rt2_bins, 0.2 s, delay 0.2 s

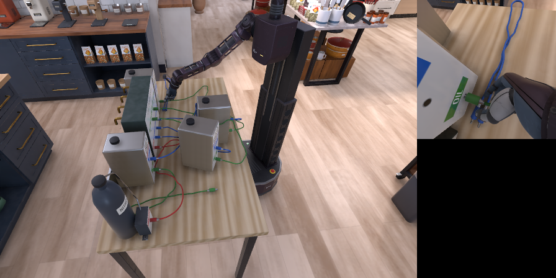R 619 -302 910, 71 32 -62, -27 -69 -67, 16, tips 12 19 105, 13 60 105, 5 36 62, -9 34 55, -18 33 50. Base. Camera 947 964 1830, -32 -62 -71, -88 47 0

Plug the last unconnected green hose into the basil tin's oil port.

0 128 128 128 128 128 128 231 128 130 128 128 127 128 128 128 128 128 128 128 128 128 128 128 128 128
